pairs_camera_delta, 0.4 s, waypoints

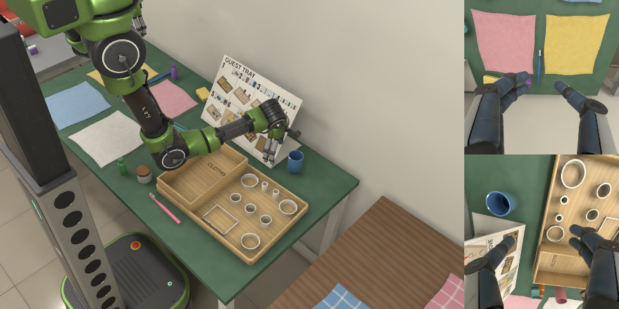R 153 -16 1583, -1 69 72, -45 64 -62, 88, tips 0 -53 146, 12 52 147, -12 52 147. L -416 -534 1938, 0 69 72, -64 -55 53, 40, tips 0 29 146, 12 -28 146, -12 -28 146. Base. Camera 1312, 0 -69 -72

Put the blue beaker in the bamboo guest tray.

R: position x=-1 y=+0 z=+0 rotation rx=-0.1 ry=+0.1 rz=-0.1 grip=+1 thumb thumb_x=+0 thumb_y=+0 thumb_z=+0 index index_x=+0 index_y=+0 index_z=+0 middle middle_x=+0 middle_y=+0 middle_z=+0 | L: position x=-1 y=+0 z=+0 rotation rx=+0.0 ry=-0.1 rz=+0.1 grip=-1 thumb thumb_x=+0 thumb_y=+0 thumb_z=+0 index index_x=+0 index_y=+1 index_z=+0 middle middle_x=+0 middle_y=+1 middle_z=+0 | base forward=+34 left=-41 turn_left=+1.3
